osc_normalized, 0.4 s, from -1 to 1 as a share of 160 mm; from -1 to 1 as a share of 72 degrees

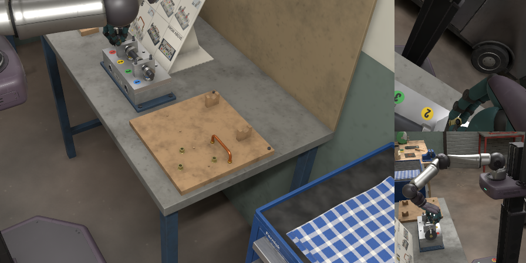R 503 177 121, 0 0 -100, -100 9 0, 5, tips 14 36 125, 23 54 125, 6 57 125, -10 43 56, -22 42 51. Base. Camera -12 -1066 971, 41 60 -69, 84 -53 3

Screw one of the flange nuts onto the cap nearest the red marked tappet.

[0.000, -0.007, -0.003, 0.002, 0.001, -0.653, 1.00, 0.006, 0.031, -0.013, -0.008, -0.018, -0.008, 0.000, -0.017, -0.010, 0.000, 0.000, 0.000, 0.000, 0.000, 0.000, 0.000, 0.000, 0.000]
